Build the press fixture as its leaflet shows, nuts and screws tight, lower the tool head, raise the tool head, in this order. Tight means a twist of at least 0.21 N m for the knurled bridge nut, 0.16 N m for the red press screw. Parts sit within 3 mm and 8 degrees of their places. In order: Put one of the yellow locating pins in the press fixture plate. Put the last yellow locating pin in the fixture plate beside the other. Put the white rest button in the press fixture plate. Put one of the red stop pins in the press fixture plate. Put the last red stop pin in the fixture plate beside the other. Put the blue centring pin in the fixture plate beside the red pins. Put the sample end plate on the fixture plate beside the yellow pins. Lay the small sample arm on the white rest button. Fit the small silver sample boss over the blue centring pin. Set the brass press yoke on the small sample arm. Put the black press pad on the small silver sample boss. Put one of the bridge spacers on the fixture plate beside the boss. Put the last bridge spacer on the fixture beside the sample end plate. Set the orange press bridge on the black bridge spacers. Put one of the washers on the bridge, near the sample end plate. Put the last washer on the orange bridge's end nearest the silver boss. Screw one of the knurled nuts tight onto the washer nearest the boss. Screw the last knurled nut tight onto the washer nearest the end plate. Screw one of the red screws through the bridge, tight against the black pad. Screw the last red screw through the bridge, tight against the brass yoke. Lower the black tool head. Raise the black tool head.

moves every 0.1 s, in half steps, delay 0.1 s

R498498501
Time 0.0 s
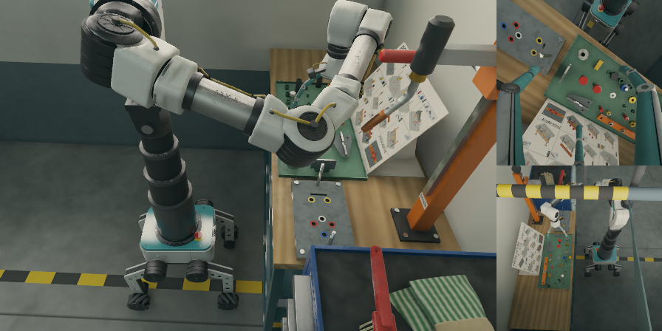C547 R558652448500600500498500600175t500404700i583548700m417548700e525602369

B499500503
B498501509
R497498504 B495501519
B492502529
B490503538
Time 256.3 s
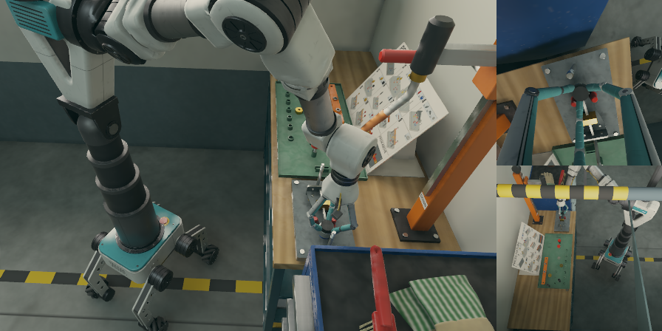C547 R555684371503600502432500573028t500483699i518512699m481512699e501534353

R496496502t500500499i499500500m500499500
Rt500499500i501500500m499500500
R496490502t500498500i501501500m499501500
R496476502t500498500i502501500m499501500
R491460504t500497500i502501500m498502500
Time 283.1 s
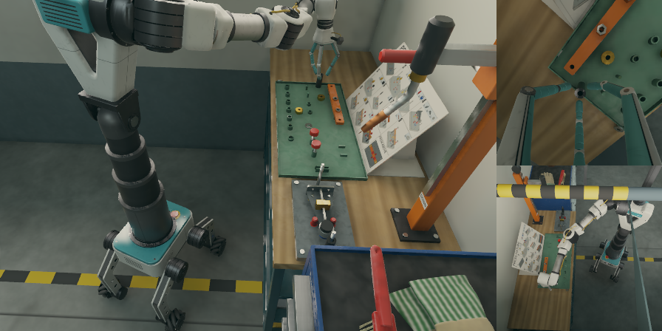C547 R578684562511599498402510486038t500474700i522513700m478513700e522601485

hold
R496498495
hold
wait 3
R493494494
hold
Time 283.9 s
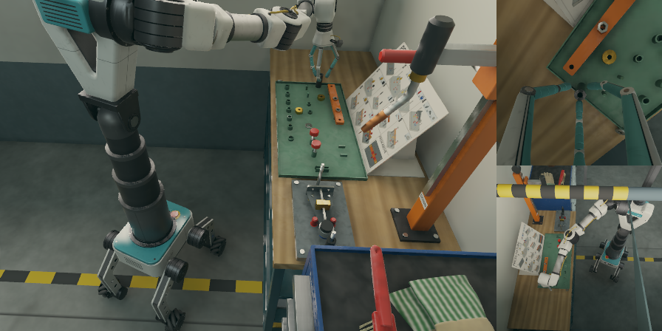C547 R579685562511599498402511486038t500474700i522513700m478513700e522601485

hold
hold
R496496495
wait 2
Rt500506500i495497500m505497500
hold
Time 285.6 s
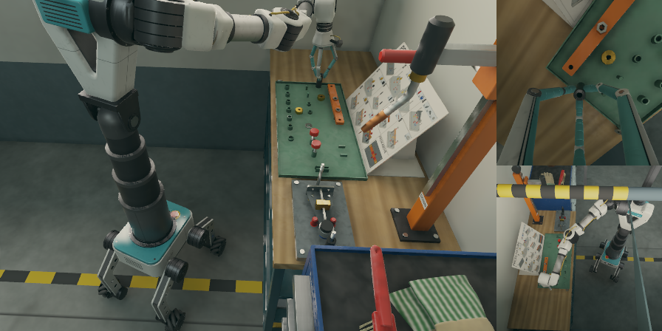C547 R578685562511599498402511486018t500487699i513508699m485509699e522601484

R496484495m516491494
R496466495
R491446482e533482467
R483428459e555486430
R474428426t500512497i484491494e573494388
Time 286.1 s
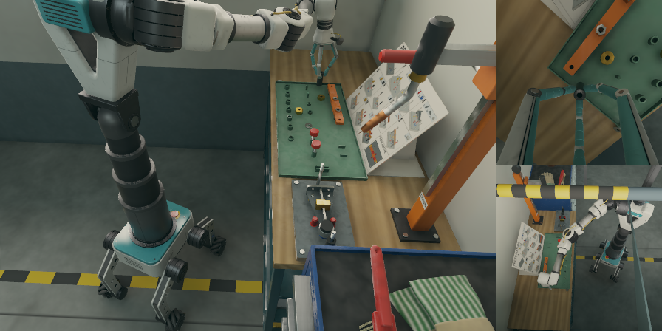C547 R578680561511599498402511486018t500486699i514508699m485509699e527600478

R463436394t500513496i482489493m519489493e577500359
R456448375t500515495i480488492m521488492
R451454364t500516494i479487491m522488491
R453458368
R456462379t500515494
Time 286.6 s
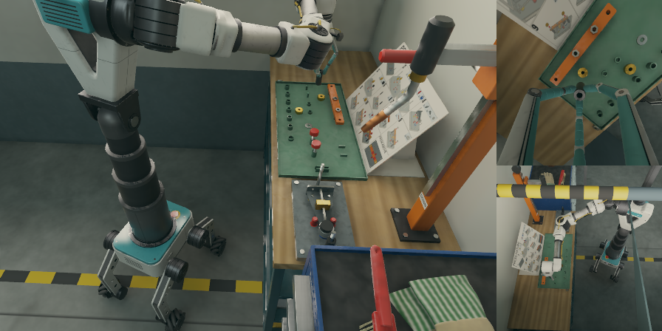C547 R571669539512599499402512486018t500487699i513508699m485509699e542599446

R464468400
R472476427
R479484452
R488490475
hold
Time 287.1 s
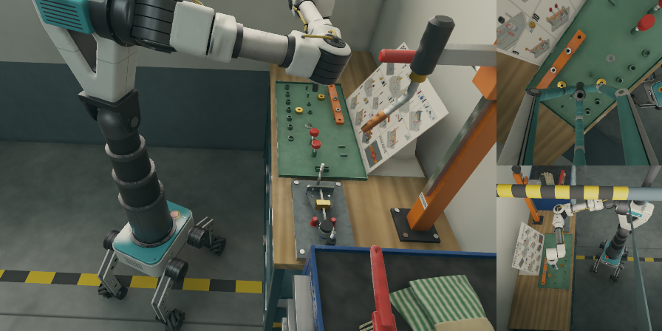C547 R565664522512599499402511486018t500487699i513508699m486509699e545595431

hold
hold
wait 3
R498496501
R499496503
hold
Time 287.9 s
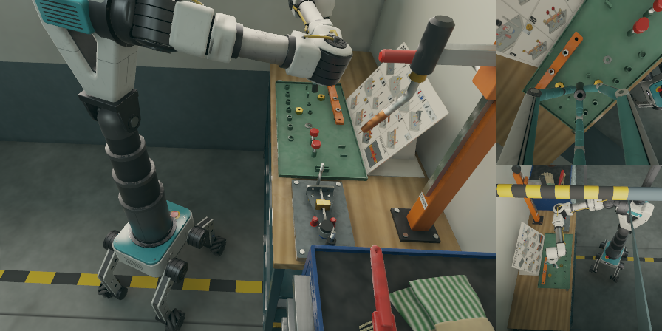C547 R565664521511599498402511486018t500487699i513508699m486509699e545595431

hold
hold
Rt500514496i478488491 B499500499
B496503490
B490508477
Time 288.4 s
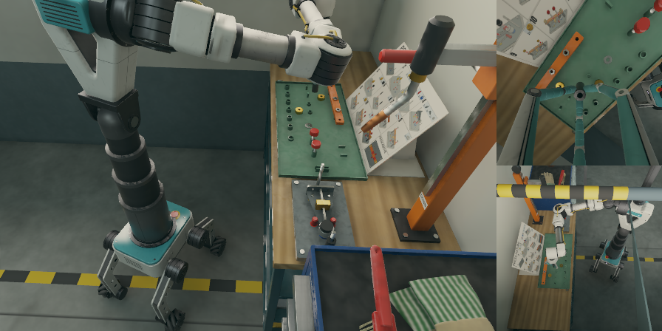C547 R566665519511599498401510487018t500487699i513508699m485509699e544596429

B487512469
B489510475
hold
hold
hold
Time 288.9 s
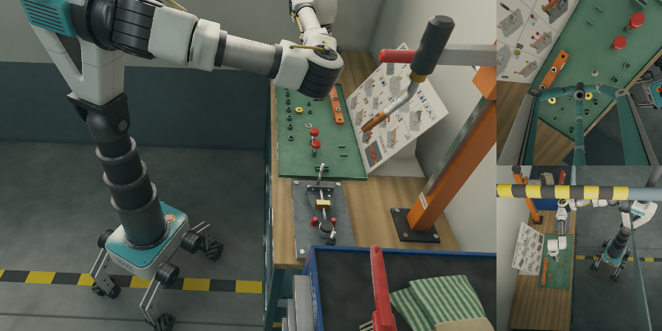C547 R564664507511599497401511493018t500487699i513508699m485509699e538596418

hold
hold
hold
hold
R496476500
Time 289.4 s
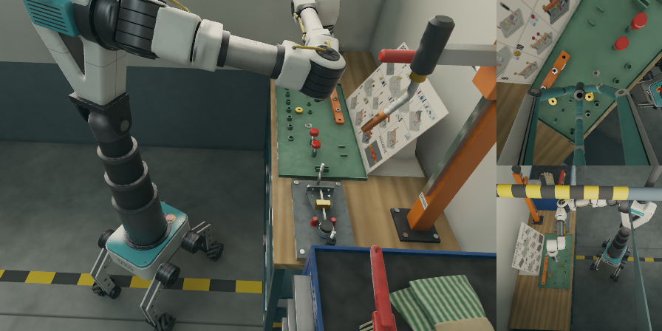C547 R565664506511599497401511493018t500487699i513508699m485509699e538596418

R497458493
R494444469500502500500i479487491m523488490
R491442440501506502500
R488456404501508502500
R486474378501510502500
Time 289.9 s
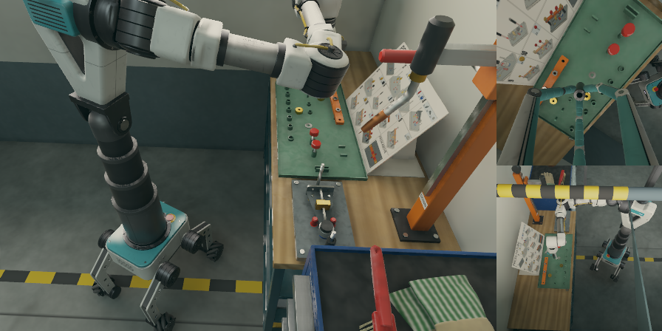C547 R565656498510599497401510496018t500486699i513508699m486509699e538591410

R485488361499512503500
R485492357500512504500
R484494355500512504500
R482494356500512504500
R482494356500514504500
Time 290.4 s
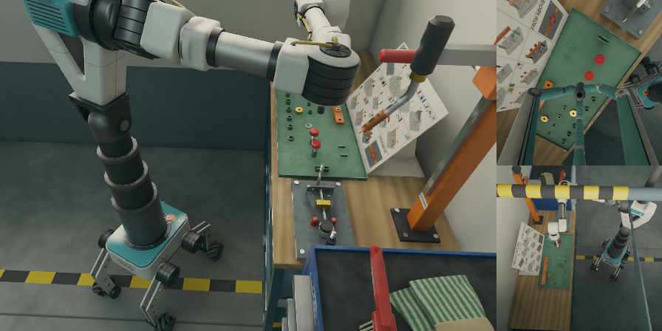C547 R562655469508600497400509504018t500486699i513508699m486509699e533575382

R482494356500514504500
R482494356500514504500e431404398
R484494355500512504500
R484494355500512504500
R483494357500512504500
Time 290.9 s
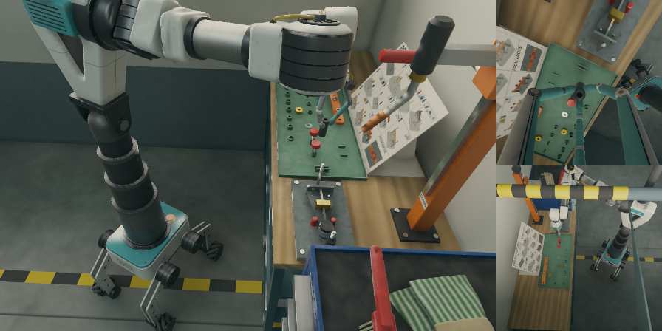C547 R559654439505600497401506513018t500486699i513508699m486509699e519555361

R484494368499512503500
R485494385501510502500
R489498412501508502500
R491502440
R495504467498504501500
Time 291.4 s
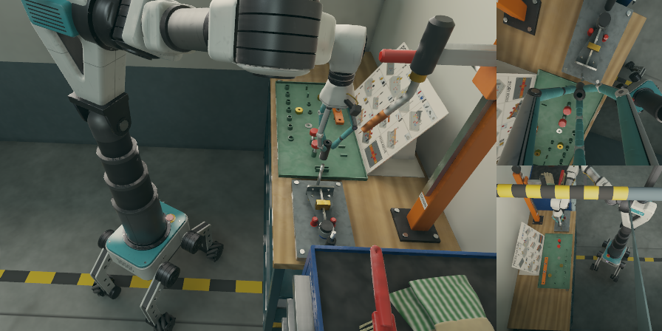C547 R557655417504600497402504520018t500486699i513508699m486509699e505543351

R498504486i478489491
hold
R497500499
hold
hold
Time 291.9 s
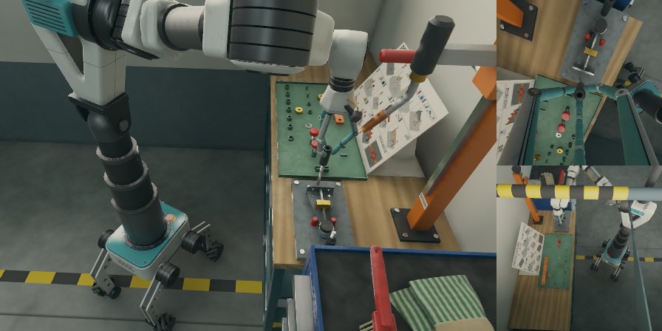C547 R556656415503600496402504521018t500486699i513508699m486509699e505542350

hold
R497498504500500496500
R496502506499498494500
R495504504
R497506504
R498506501
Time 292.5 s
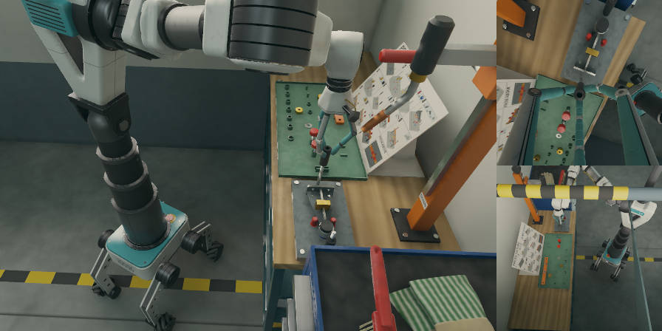C547 R556657416506600496402507520018t500486699i513508699m486509699e505542351

R497506499e504512500
R497504499
hold
hold
hold
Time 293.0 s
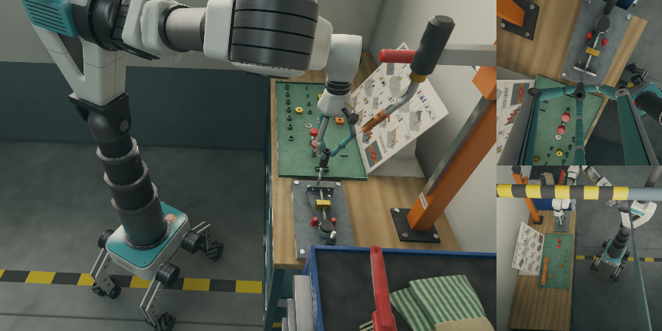C547 R557658416506600496402507520018t500486699i513508699m486509699e505543350

R496512502
R498528501
R498546501
R498554501
R498560501
R497560499i479487490
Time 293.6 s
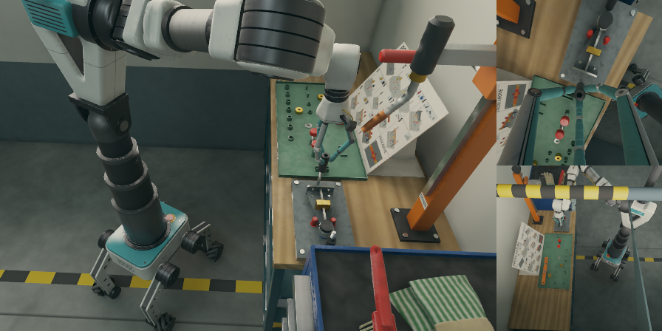C547 R557666416506600496402506520018t500486699i513508699m486509699e509546353

R496562500
R497560499
R497552499
R497542499
R498524501
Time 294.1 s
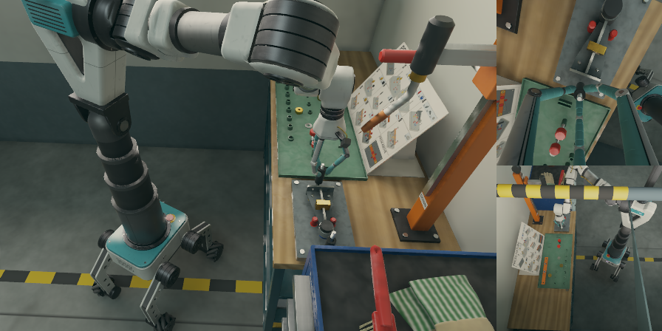C547 R557679416506600496402506520018t500486699i513508699m486509699e514550356

hold
hold
R497498499
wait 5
R500496500
hold
Rt500514495i478488491m522488491
hold
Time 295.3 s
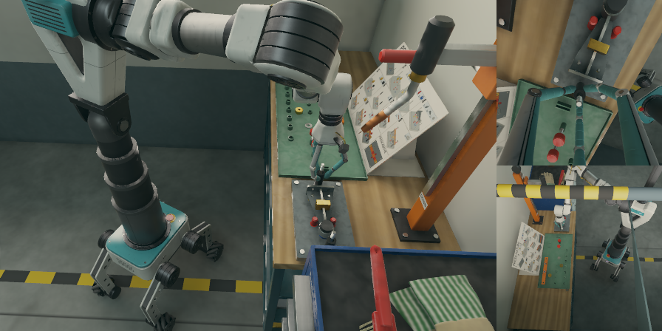C547 R557681416506600496402507520018t500487699i513508699m486509699e515550357

hold
R498498501t500507498i489494496m511494496
R499498503t500499500i500499500m501500500
R499496503i501500500m499500500
R498492501t500498500i501500500m499500500
R498476501t500498500i501500500m498500500e490498489
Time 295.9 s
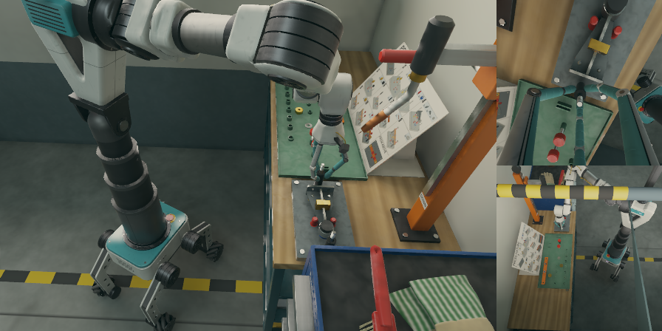C547 R557681416506600496402507520022t500485699i515510700m484510700e515550357

R496458502t500497500i501500499m498501499
R489432505500498500500t500490500i507504499m493504499
R481416516t500486500i513507499m489506500
R475434550499496498500t500485500i513507500m488506500
R477464586499496498500m493503500
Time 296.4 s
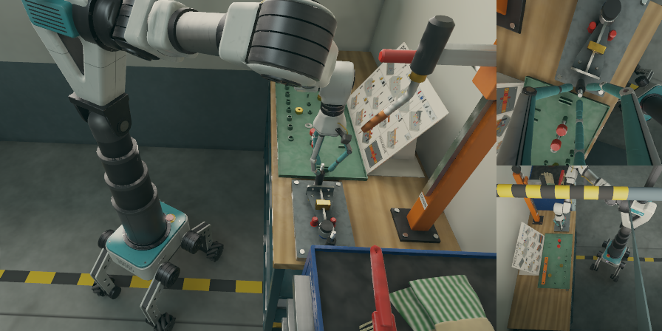C547 R556670417506600496402507519045t500472699i525515699m475515699e510547354

R496496617499494498500i502501500
R518510631498494496500
R536516636498494496500
R543516637498494496500
R544516639498494496500
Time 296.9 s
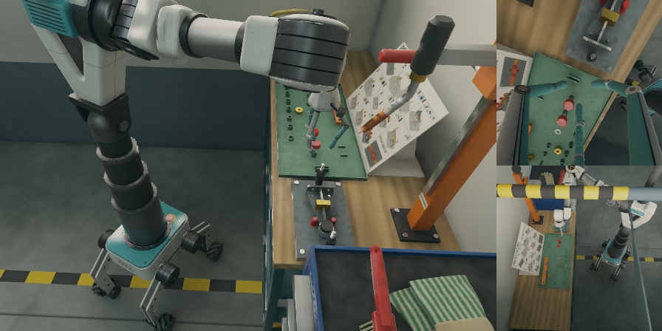C547 R558670441508600495402509515056t500466699i530517699m470517699e525562367

R544514639498494496500
R543514637498494496500
R543514637498494496500e543600619
R542514635497494495500e535588625
R543514637
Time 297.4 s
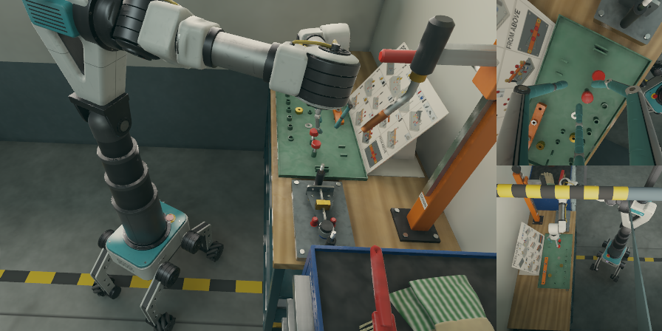C547 R568674469510599494401510511056t500466699i530517699m470517699e536583390

R543514637499494494500
R545514636499494494500
R545514636499494494500
R545514636497494495500
R543514637497494495500
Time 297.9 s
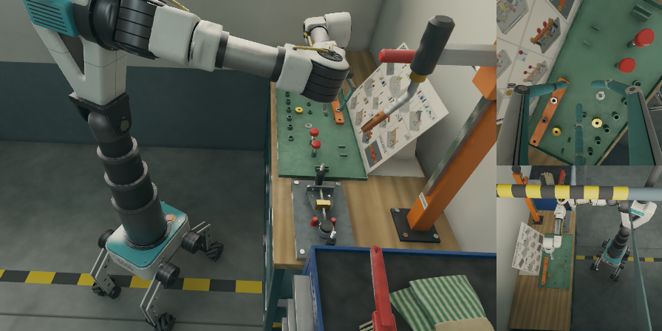C547 R578677498513599493401513507056t500466699i530517699m470517699e538597420

R541514633500494496500
R537518620500494496500
R532524600500496496500
R521530568
R512530534500498496500
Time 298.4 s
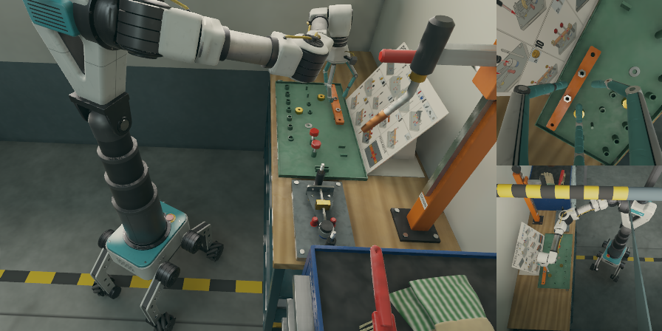C547 R587682523514599492401514503056t500466699i530517699m470517699e531601450

R505522511
hold
hold
hold
hold
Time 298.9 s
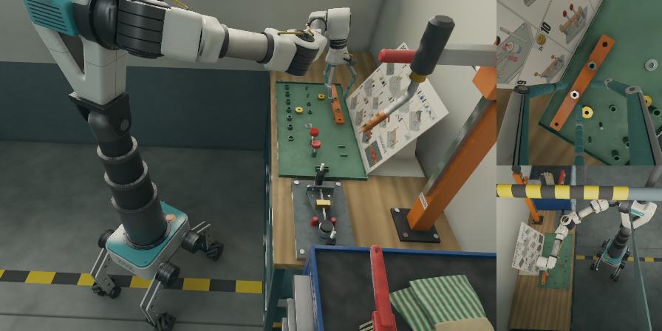C547 R588686526515599492401516502056t500466699i530517699m470517699e530603452

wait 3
R495496498
hold
hold
R496496497
hold
hold
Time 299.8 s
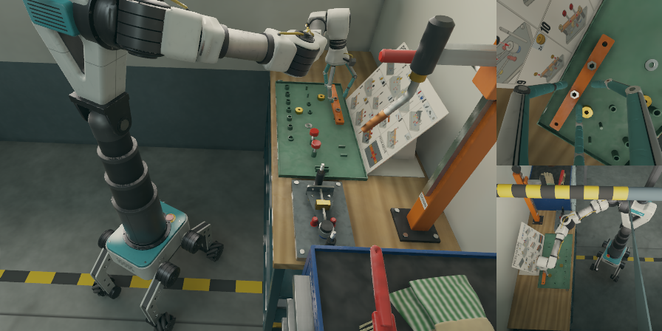C547 R588686526515598492401516502056t500466699i530517699m470517699e530603452

R495514498
R494530496
R494542496
R496540497
R496526497
hold
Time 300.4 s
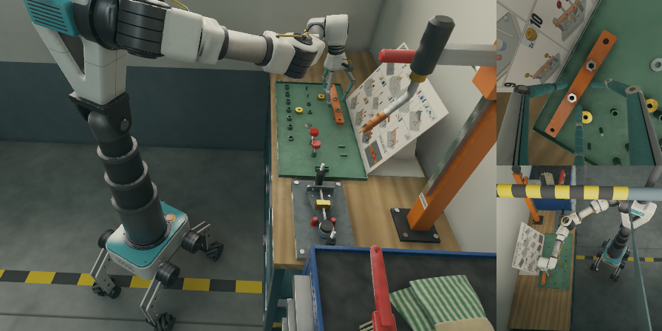C547 R588693526515599492401515503056t500466699i530517699m470517699e528606453

hold
hold
hold
R497496499t500505500i496497500m504498500
Rt500511500i491495500m509495500
Rt500511500i490494500m510495500
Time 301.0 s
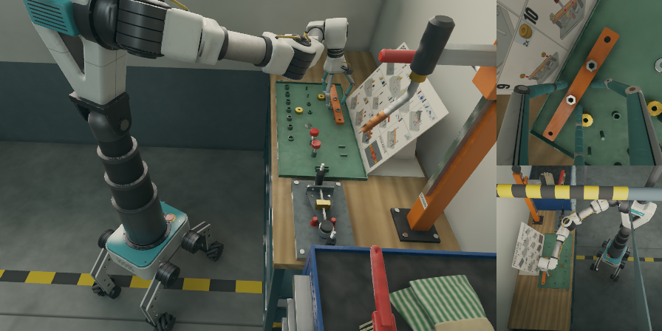C547 R588694526515598492401516503051t500469699i528516699m472516699e528606453

Rt500509500i491495500m509495500
Rt500511496i486491495m514491495
Rt500525490i470481486m530481486
Rt500537484i460474477m541474477
Rt500536485i467476481m533476481
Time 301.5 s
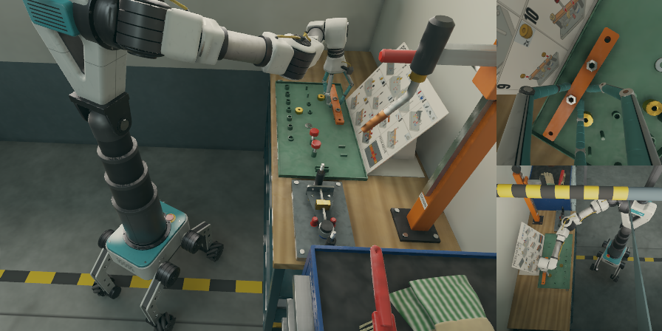C547 R588694526515599492401516502023t500475698i508512695m492512695e528606453

Rt500540485i472474482m528475483
hold
Rm527474483
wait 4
R495490498
R495488498
hold
hold
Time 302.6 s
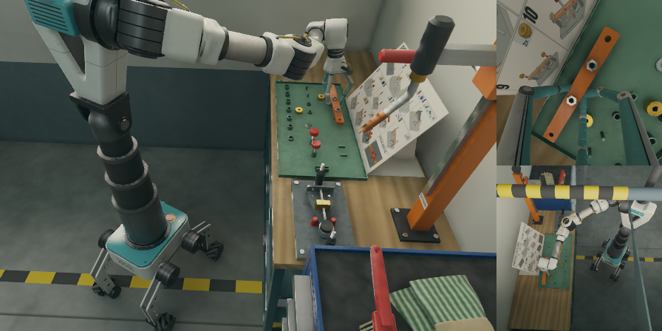C547 R588694526515599492401515502021t500476698i504513695m496513694e528606453

hold
R496480500e503488505
R496470500
R495462498
R496462497
R496466497
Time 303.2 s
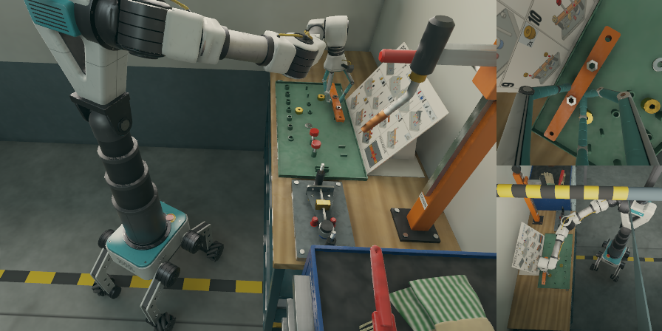C547 R588691526515598492401516502021t500476698i504513694m496513694e530604452

hold
hold
R495490498
hold
hold
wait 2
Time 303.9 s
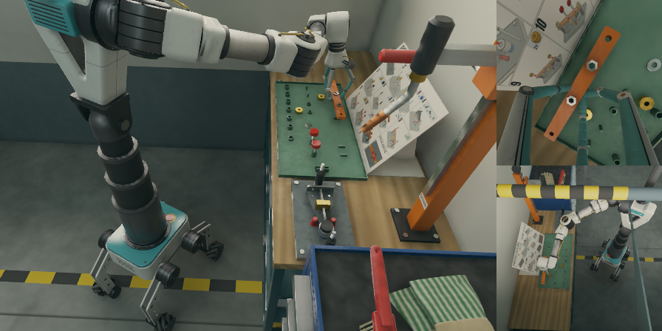C547 R588688526515599492401515502021t500476698i504513694m496513694e530603451

R495494498
hold
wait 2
Rt500538486i472473482m527473482
hold
hold
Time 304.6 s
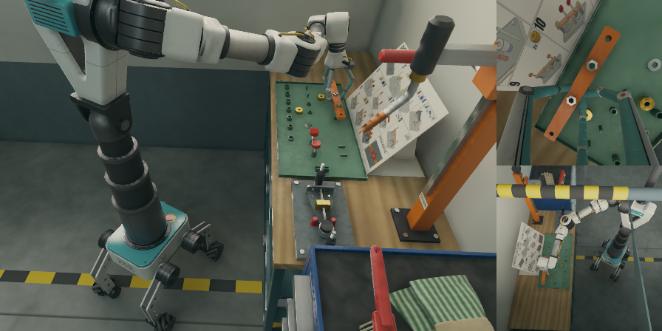C547 R588689526515599492401515502021t500476698i504513695m496512694e530603451

R496476497
R496460495
R491442486
R486432471
R476438440
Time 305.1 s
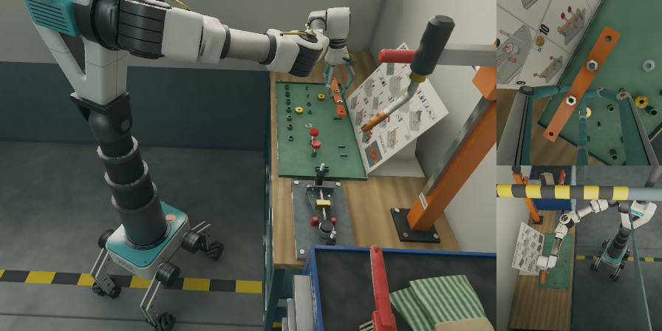C547 R587682524515598492401516502021t500476698i504513695m496512694e532601448

R464450411502502499500
R456460384
R449466369
R447466366500500500500
R446468362
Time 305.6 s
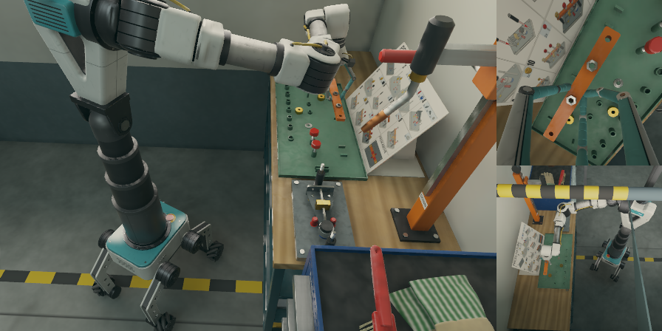C547 R579675502517598493401517503021t500476698i504512695m496512694e538597419

R446468364500500500500
R446468362
R446468364500500500500
R446468362
R446468364
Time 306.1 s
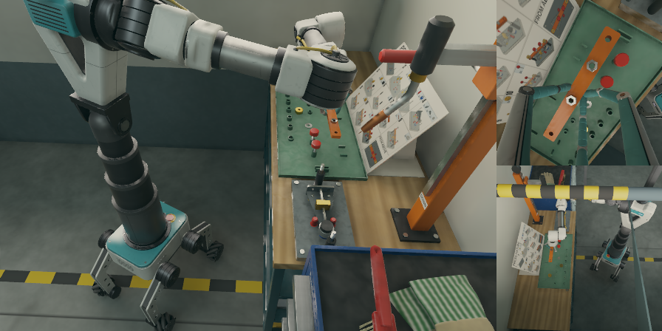C547 R569670474517598494402518503021t500476698i504512695m496512694e536583390

R446468364500502500500
R446468364
R446468362e436398393
R446468364500500500500
R446470364
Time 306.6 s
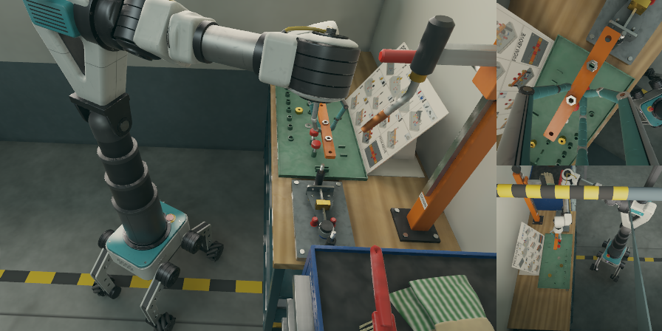C547 R559665446518598494402518504021t500476698i504512695m496512694e524562366

R450472362
R452472361499500498500e401402421
R460476360e395410428
R466480359e394422435
R476484356e395430446
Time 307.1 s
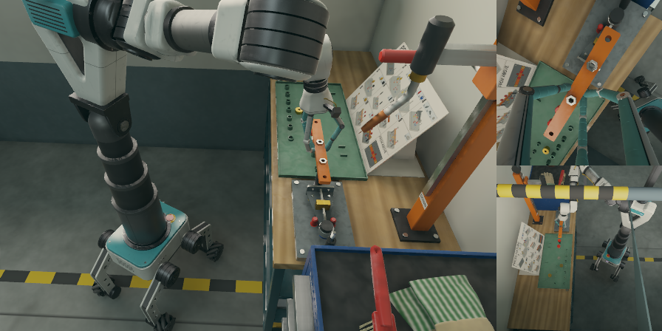C547 R551661417519598494402519503021t500476698i504512695m496512694e504542350

R486488358e401440454
R498492366
R510494382
R516506408
R517518434499502498500
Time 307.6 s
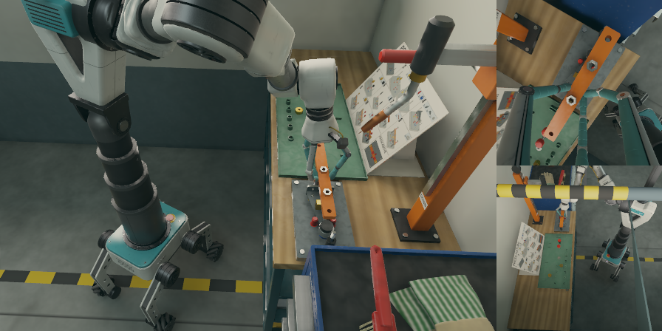C547 R551661391519598494402519504021t500476698i504512695m496512694e487532343

R513524463
R507524483
R501516497
R498508501
hold
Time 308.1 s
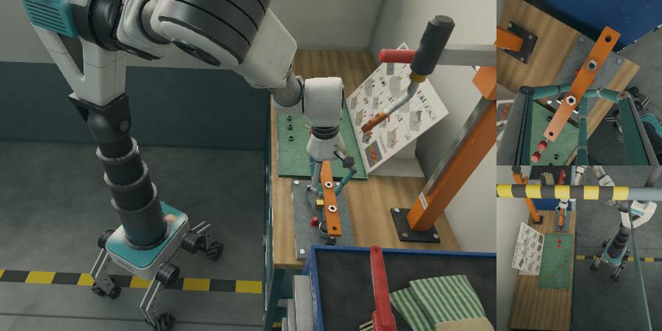C547 R553667386519598494402519504021t500476698i504512695m496512694e488533343

R496496502
hold
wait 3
R498496505
hold
hold
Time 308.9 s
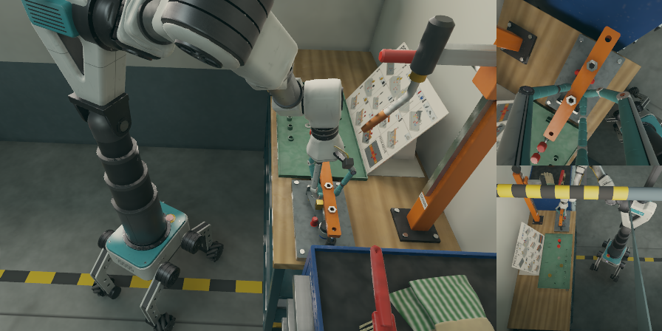C547 R553667386519598494402519504021t500476698i504512695m496512694e489534343

hold
R496492502502500499500
Re498508496
hold
R497494504500498500500
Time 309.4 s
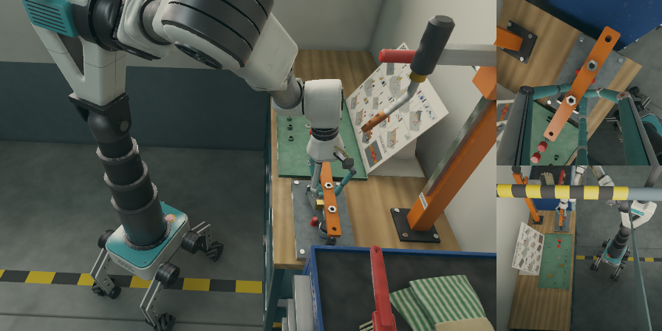C547 R553667387519598495402519504021t500476698i504512695m496512694e488535342

R499496503
R500498504498496501500
R500500504
R499502503
R498502501500500500500
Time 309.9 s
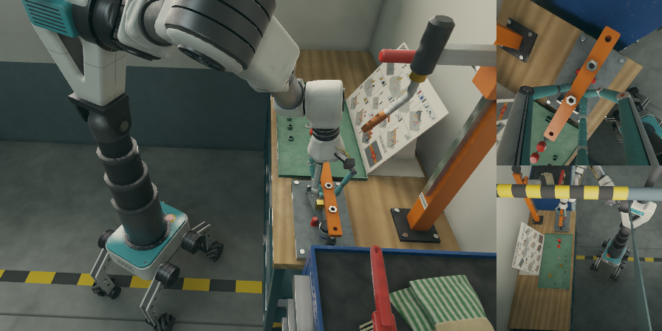C547 R553669387518598494402519503021t500476698i504512695m496512694e490535343

R496504502
R496510502
R496518502
R496528502
R496530502
